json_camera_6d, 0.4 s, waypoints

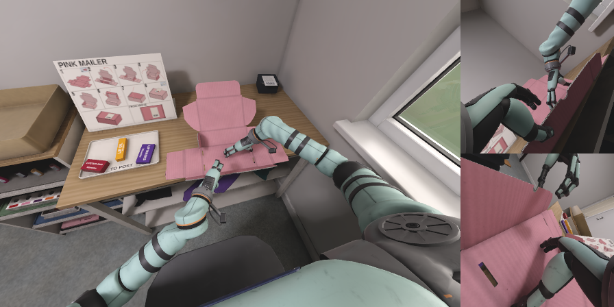R 39 -1 701, -11 39 92, -96 19 -19, 81, tips 13 -20 98, 18 99 98, 3 99 99. L -43 73 565, 14 -5 99, -22 97 8, 44, tips 12 -11 104, 18 -68 105, 3 -68 105. Base. Camera 1369, 3 -59 -80
{"right": {"position": [0.039, -0.001, 0.701], "rotation": [0.246, 0.903, -0.352, -0.963, 0.187, -0.194], "gripper": 0.081, "thumb": [0.013, -0.020, 0.098], "index": [0.018, 0.099, 0.098], "middle": [0.003, 0.099, 0.099]}, "left": {"position": [-0.043, 0.073, 0.565], "rotation": [0.966, 0.226, -0.123, -0.218, 0.973, 0.077], "gripper": 0.044, "thumb": [0.012, -0.011, 0.104], "index": [0.018, -0.068, 0.105], "middle": [0.003, -0.068, 0.105]}, "base": [0.000, 0.000, 0.000]}

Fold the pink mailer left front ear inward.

{"right": {"position": [0.040, 0.005, 0.705], "rotation": [0.269, 0.898, -0.348, -0.956, 0.207, -0.207], "gripper": 0.081, "thumb": [0.016, -0.017, 0.100], "index": [0.020, 0.095, 0.100], "middle": [0.003, 0.099, 0.099]}, "left": {"position": [-0.038, 0.077, 0.562], "rotation": [0.972, 0.206, -0.108, -0.199, 0.977, 0.073], "gripper": 0.045, "thumb": [0.012, -0.011, 0.104], "index": [0.017, -0.068, 0.105], "middle": [0.003, -0.068, 0.105]}, "base": [0.000, 0.000, 0.000]}
